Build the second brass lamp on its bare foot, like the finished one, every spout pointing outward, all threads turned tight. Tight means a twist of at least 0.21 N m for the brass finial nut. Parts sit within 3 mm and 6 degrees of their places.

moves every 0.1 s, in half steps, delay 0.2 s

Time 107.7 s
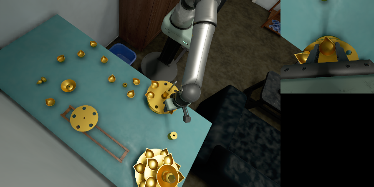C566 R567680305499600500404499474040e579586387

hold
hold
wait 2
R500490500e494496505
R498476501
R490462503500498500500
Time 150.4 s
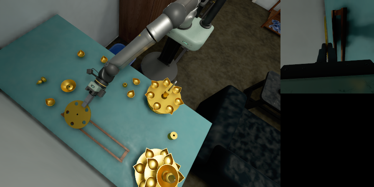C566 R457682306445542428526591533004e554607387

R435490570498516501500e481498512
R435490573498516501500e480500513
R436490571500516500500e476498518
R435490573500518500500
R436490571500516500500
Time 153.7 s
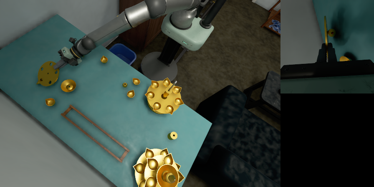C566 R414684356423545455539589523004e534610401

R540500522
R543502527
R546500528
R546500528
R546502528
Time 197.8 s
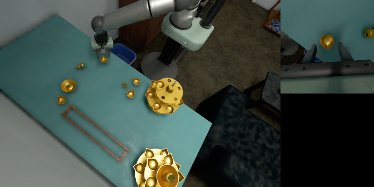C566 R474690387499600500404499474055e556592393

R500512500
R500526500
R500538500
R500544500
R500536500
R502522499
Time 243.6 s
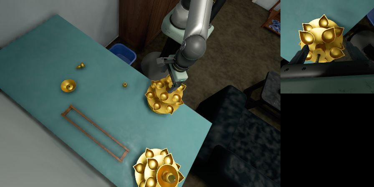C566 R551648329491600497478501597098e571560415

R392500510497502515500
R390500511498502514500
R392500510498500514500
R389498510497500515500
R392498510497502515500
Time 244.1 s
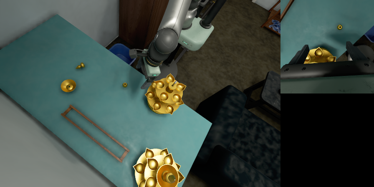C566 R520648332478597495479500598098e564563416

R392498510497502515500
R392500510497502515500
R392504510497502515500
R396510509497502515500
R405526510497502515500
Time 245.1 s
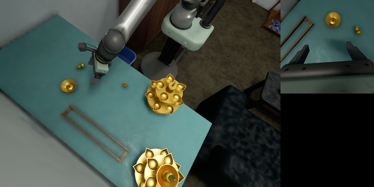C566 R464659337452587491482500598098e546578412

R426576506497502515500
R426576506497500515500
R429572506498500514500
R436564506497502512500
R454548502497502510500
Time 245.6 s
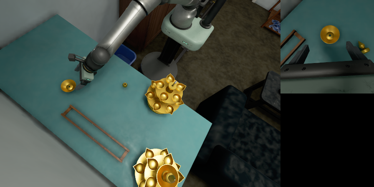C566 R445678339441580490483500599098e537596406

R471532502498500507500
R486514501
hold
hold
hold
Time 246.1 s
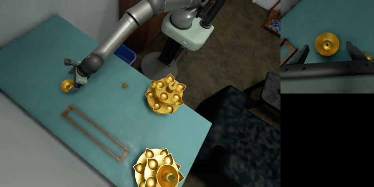C566 R434689340435575489484500599098e532609403

R496508498
R492518496501500502500
R485530497
R482536496
R480536497
R482532496
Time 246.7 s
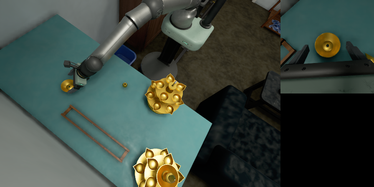C566 R432693339435575489484500599098e531614402

R486522498
R492512499
hold
R500502500
hold
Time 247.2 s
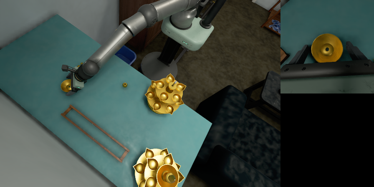C566 R428700339435575489484500599098e528625402

hold
R500500500500500500460
R500500500500500500460
R500500500500500500460
R500500500500500500490
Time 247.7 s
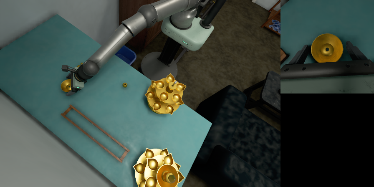C566 R428701339435575489484500599098e528625402

R500500500500500500490
R500500500500500500490
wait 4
R502490499
R502476499
R509454498
R520440497
R541428494
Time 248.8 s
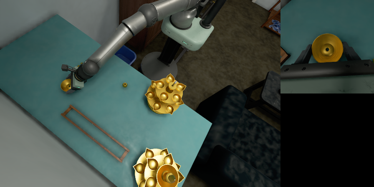C566 R428698339435575489484500599078e529623403

R555422493
R564418494
R570418492
R570418492
R570418492
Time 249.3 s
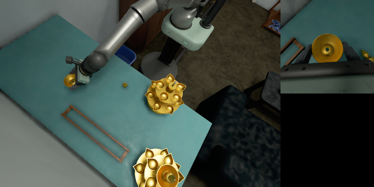C566 R440679337435575489483500599078e537600403

R570418492
R571418491
R571418491
R570420489
R571420491503500500500
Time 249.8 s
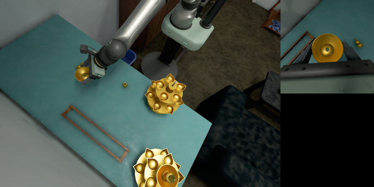C566 R457658335434575489484500599078e551579406

R571422491
R577434489
R583452490
R594472488
R601488488
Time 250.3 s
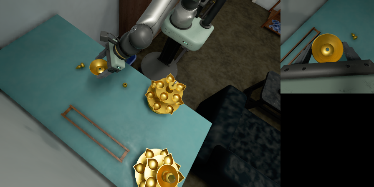C566 R480635332434575490483499599078e565565411

R606498487
R606500487
R606500487
R606500487
R606500487
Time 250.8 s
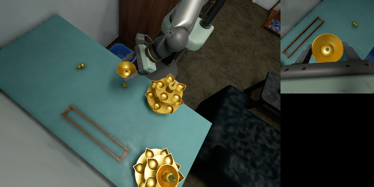C566 R508632329434575490483499599078e579558414

R607498488
R607500488
R604500488
R600500486
R591500488
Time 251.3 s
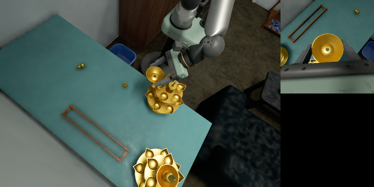C566 R538632325434575490483499599078e590556415

R568500490
R544500494
R522500499
hold
R500500500
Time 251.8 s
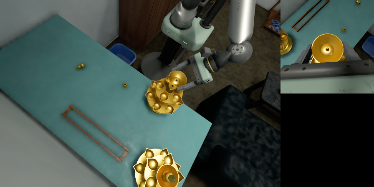C566 R559632323434575490484499599078e597556413

hold
hold
R498502501
R498506504
R498508504
R498508501
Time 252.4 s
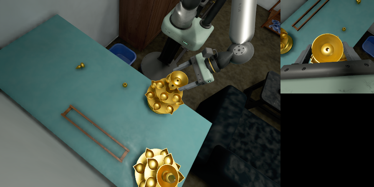C566 R560632323434575490484499599078e597556413

R498510501
R498510501
R500512500
R500512500
R500510500
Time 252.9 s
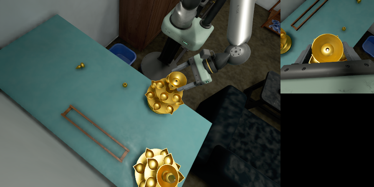C566 R559635323434575490484499599078e597556413

R500508500498500501500
R500508500
R500508500
hold
hold
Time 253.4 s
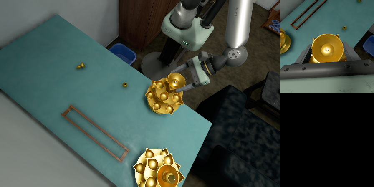C566 R559638323434574490484499599078e597557412

R500500500
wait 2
R500508500
R500518500
R500526500
R498526501
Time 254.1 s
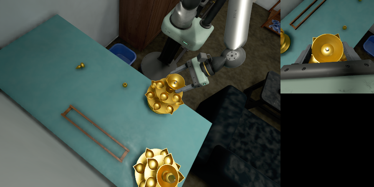C566 R559640323434575490484499599078e597557411

R498518501
R498508501
hold
R499502498
hold
hold
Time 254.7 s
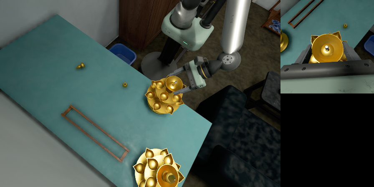C566 R559644323434574490484499599078e597559410

R500500500
hold
hold
hold
R500500500500500500518
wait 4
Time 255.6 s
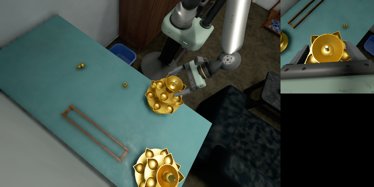C566 R559644323434574490484499599096e597559410

hold
R504492499
R508482501
R510470507500502497500
R506464511501506494500
R479470519501514492500
R449482529502522486500
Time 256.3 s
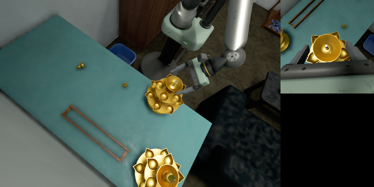C566 R561641324435575490484499599096e597557411

R422494537500528480500
R409500539499532478500
R405506537499532478500
R410512537497532477500
R420532534495534476500
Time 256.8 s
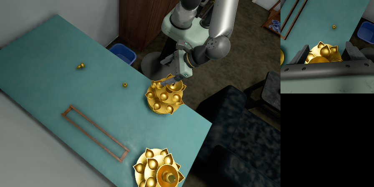C566 R543636333447585505509500600096e589556414

R432554527493534478500
R446576521491534479500
R456592518491532479500
R461598515490532480500
R461598515488532481500
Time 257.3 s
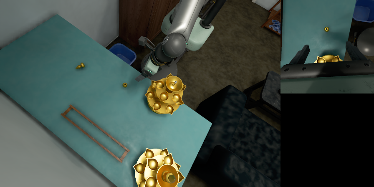C566 R524651341471595513541500591096e575561412

R461598515487532483500
R461596515487532483500
R461592512485532484500
R464584510485528487500
R473562508489522489500
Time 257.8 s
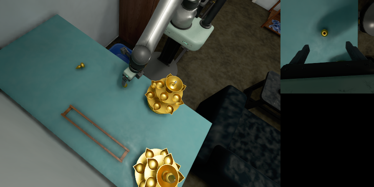C566 R513678345491599508567500574096e560572407

R482538506492514493500
R492518503495506496500
hold
hold
hold
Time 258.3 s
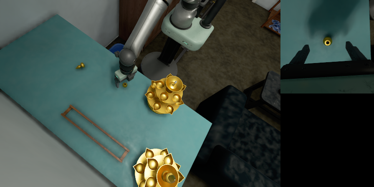C566 R507691347500600500578500563096e550579407

R500500500501500502460
R500500500501500502460
R500500500500500500460
hold
hold
hold
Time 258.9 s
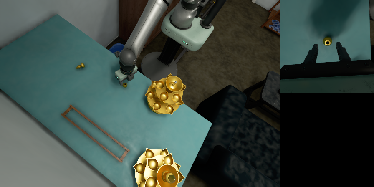C566 R507691347499600500577500563048e550579407

R500506500
R502518499
R502534499
R502544499
R502542499
R502528499500498500500
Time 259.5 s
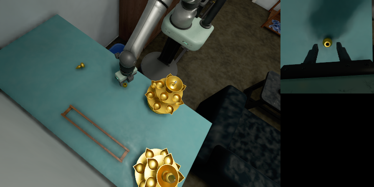C566 R508693347499600500577500563048e549581405

R500514500
R500506500500500500500
hold
hold
R500500500500500500460
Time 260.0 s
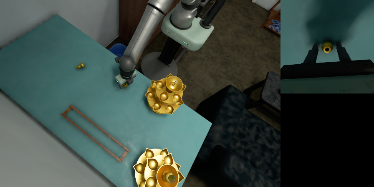C566 R508702347499600501577500564048e548585403

R500500500500500500460
R500500500500500500464
hold
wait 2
R500488500
R500476500
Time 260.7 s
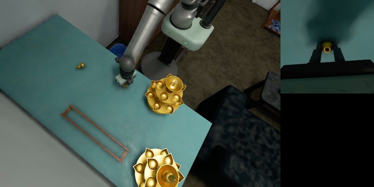C566 R508702346499600501577500564029e548585403

R504454499
R510436497500498500500
R518418491500496500500
R527408487500494500500
R533402484500492500500
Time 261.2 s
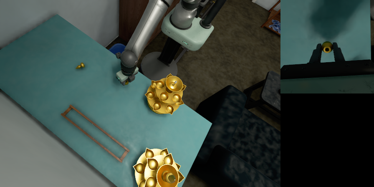C566 R510690346499600500576501565029e550579406

R535402486502492499500
R535400486502492499500
R535400486500492500500
R535400483500492500500
R535402483502492499500
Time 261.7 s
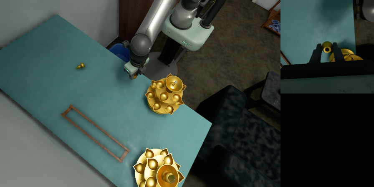C566 R519662342499600500572500570029e559567413

R538404484500492500500
R542412483499492498500
R556432477499492498500
R570456469500492500500
R583478464500492500500e536496485
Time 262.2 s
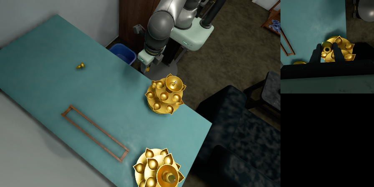C566 R530636337500600500566500575029e567560417

R592492459500492500500
R592498459500492500500
R583500464500492500500
R563500474
R541500484500498500500
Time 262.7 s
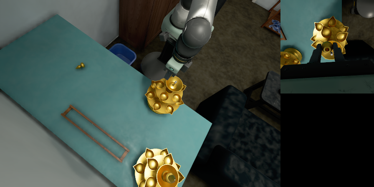C566 R554632327499600500560500580029e576559414

R520500493
hold
R500500500
hold
hold
R500502500
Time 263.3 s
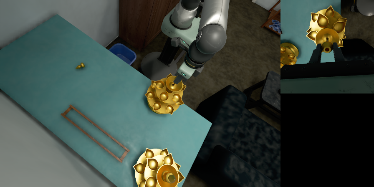C566 R562632324499600500558500581029e580560411

R500506500
R500510500502498499500
R500510500
R500508500
R500508500
R500510500
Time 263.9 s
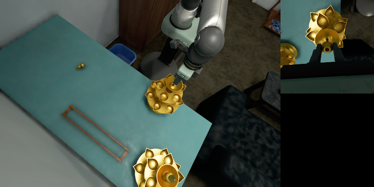C566 R562634324500600501558499582029e579561411

R500510500
R500508500
R500508500
R500510500
R500510500
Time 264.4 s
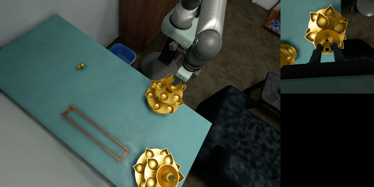C566 R562637324500600501558500582029e579561410

R500508500
R500506500
hold
hold
hold
